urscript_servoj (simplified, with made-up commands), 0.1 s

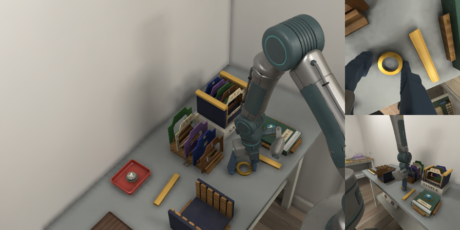R joints 7 48 120 -19 15 -138, 462 -72 12, -5 -8 -100, -51 -86 9, 66. Torso joints 252. Base. Camera -78 592 1159, 58 -38 -72, -61 -79 -8
servoj([0.1192, 0.8415, 2.0918, -0.3253, 0.2627, -2.4114])
rq_move(69)
set_torso([0.252])
set_base([0.000, 0.000, 0.0000])

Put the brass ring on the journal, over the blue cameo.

servoj([0.1202, 0.8417, 2.0913, -0.3197, 0.2620, -2.4190])
rq_move(172)
